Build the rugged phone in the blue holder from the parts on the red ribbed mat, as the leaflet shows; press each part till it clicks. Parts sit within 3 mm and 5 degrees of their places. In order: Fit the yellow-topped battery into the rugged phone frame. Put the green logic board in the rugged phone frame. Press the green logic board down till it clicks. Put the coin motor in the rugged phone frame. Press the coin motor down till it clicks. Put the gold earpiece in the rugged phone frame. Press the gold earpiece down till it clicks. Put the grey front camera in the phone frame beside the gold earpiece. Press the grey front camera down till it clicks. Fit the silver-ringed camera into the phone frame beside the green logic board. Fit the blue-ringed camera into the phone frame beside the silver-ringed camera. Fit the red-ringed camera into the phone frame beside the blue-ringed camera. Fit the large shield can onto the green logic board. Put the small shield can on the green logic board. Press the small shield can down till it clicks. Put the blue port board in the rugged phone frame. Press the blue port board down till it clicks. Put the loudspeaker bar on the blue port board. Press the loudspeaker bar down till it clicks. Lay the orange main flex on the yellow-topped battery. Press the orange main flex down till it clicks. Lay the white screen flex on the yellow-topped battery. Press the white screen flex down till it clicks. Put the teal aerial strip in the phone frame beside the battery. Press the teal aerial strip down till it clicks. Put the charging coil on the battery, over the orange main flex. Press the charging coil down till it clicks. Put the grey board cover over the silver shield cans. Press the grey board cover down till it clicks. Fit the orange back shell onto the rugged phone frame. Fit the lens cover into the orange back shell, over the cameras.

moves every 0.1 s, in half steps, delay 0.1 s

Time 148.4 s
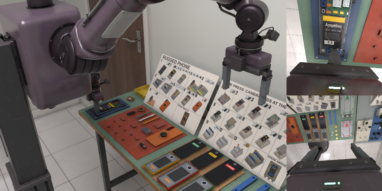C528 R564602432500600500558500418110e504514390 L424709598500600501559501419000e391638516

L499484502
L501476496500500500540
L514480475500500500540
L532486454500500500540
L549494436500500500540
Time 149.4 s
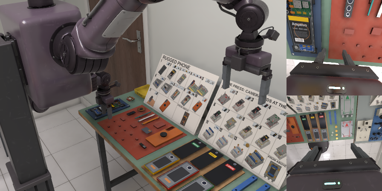C528 R564602432500600500558500418110e503514390 L442704576499600501559501419054e384637507

L562500419
L563500417
L562500419
L562500419
L562500419
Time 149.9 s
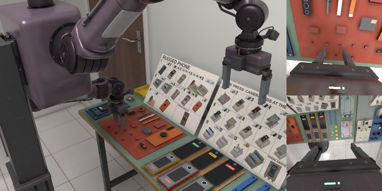C528 R564602432500600500558500418110e503514390 L460704554500600500560501420054e381637511

L564498420
L565498418
L562498419
L558498426499498497500
L551498433
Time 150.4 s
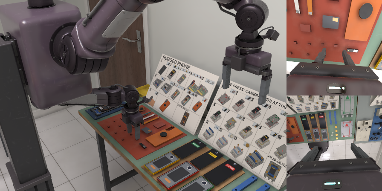C528 R564602432500600500558500418110e503514390 L479704531499600500560501420054e390638517

L536498452
L520498473
L507500490
hold
hold
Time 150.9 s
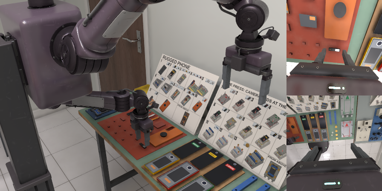C528 R564602432500600500558500418110e503514390 L488704520500600500561500421054e398639517

hold
L498498499
hold
hold
hold
L496508499500504500500
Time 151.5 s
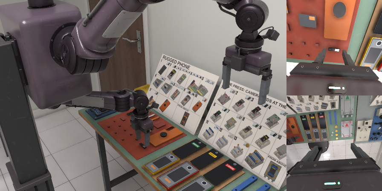C528 R564602432500600500558500418110e503514390 L488704520500600500561500420054e398639517

L495518497499506502500
L495520497
L498514499
L499510502
L499506502
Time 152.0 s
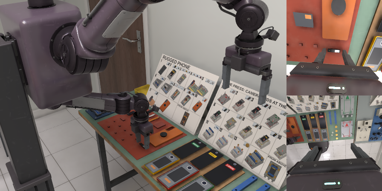C528 R564602432500600500558500418110e503514390 L488708519500600500558500419054e398639516

hold
hold
L497498501500500500480
hold
hold
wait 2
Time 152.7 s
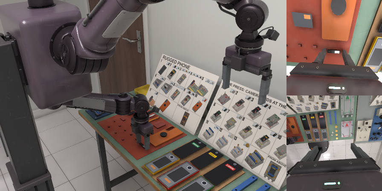C528 R564602432500600500558500418110e503514390 L488709519499600500558500419054e399638516

hold
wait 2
L497498501
L497490501
L494482501
L487474513
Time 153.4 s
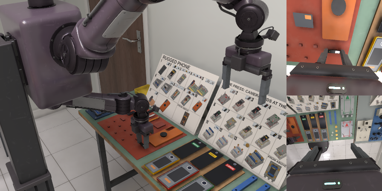C528 R564602432500600500558500418110e503514390 L488708519500600500558500419043e398639516

L476470530
L457478551
L443492570
L435498577
L434498579
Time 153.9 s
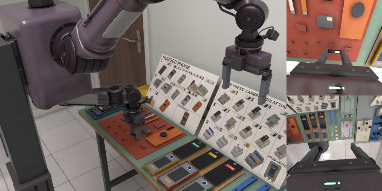C528 R564602432500600500558500418110e503514390 L479703530500600499558500419043e390638516

L435500577
L437500578
L437498578
L435500577
L435500577
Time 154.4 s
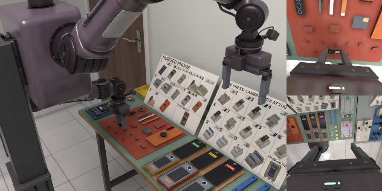C528 R564602432500600500558500418110e503514390 L459703554500600499558500419043e381637511

L435500577
L437498578
L436498580
L436500580
L435500577
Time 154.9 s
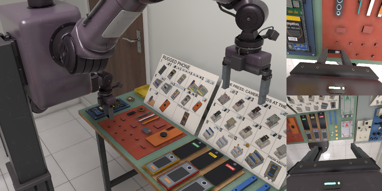C528 R564602432500600500558500418110e503514390 L442703575500600499558500419043e384637506

L438502577
L441506572
L447508563
L455510554
L470508535
